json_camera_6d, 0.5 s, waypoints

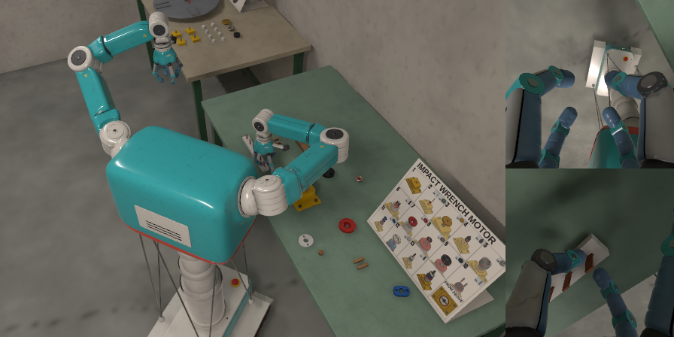R 46 -26 1787, 2 68 73, -92 31 -26, 15, tips 0 -14 123, 94 0 110, 0 14 123, -96 0 108. L -314 -343 1691, 3 68 73, 87 -38 32, 43, tips 0 28 123, 28 0 123, 0 -28 123, -29 0 123. Base. Camera 1329, -2 -68 -73
{"right": {"position": [0.046, -0.026, 1.787], "rotation": [0.400, 0.665, -0.630, -0.916, 0.307, -0.258], "gripper": 0.015, "thumb": [0.000, -0.014, 0.123], "index": [0.094, 0.000, 0.110], "middle": [0.000, 0.014, 0.123], "ring": [-0.096, 0.000, 0.108]}, "left": {"position": [-0.314, -0.343, 1.691], "rotation": [-0.493, -0.627, 0.603, 0.870, -0.376, 0.320], "gripper": 0.043, "thumb": [0.000, 0.028, 0.123], "index": [0.028, 0.000, 0.123], "middle": [0.000, -0.028, 0.123], "ring": [-0.029, 0.000, 0.123]}, "base": [0.000, 0.000, 0.000]}

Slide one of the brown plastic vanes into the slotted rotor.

{"right": {"position": [0.046, -0.026, 1.787], "rotation": [0.400, 0.665, -0.631, -0.916, 0.307, -0.257], "gripper": 0.005, "thumb": [0.000, -0.009, 0.123], "index": [0.097, 0.000, 0.109], "middle": [0.000, 0.008, 0.123], "ring": [-0.096, 0.000, 0.108]}, "left": {"position": [-0.314, -0.344, 1.691], "rotation": [-0.493, -0.629, 0.601, 0.870, -0.371, 0.325], "gripper": 0.044, "thumb": [0.000, 0.029, 0.123], "index": [0.029, 0.000, 0.123], "middle": [0.000, -0.029, 0.123], "ring": [-0.029, 0.000, 0.124]}, "base": [0.000, 0.000, -0.001]}
